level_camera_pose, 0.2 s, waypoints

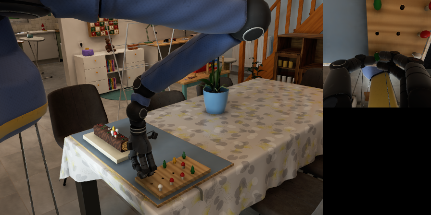R -106 619 974, 0 100 1, 59 1 -81, 3, tips 0 -15 158, 15 13 160, -15 9 159. Camera 670, -1 34 94, 100 4 0
R474655493500600501559501419003t500500500i500500500m500500500

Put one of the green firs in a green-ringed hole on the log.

R472647495500600501555501416000t500503498i500496499
